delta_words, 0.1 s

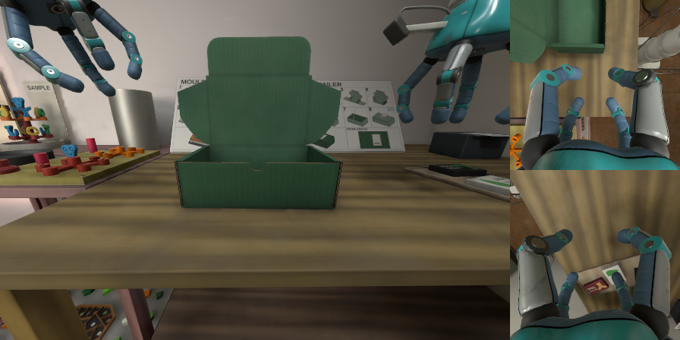R 272 -3 249, 1 100 -1, 84 0 54, 77, tips 0 -45 123, 45 0 123, 0 45 123, -45 0 123. L -189 -51 239, 47 89 1, 62 -32 -71, 50, tips 0 32 123, 32 0 123, 0 -32 123, -32 0 123. Base. Head 0 17. Camera 125, 0 30 96, 100 0 0

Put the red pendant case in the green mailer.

R right 31 down 5 near 6 cw 9 tipright 1 open 3t500498500i502500500m500502500r498500500 L right 0 open 1t500500500i501500501m500500500r500500500 B500500500
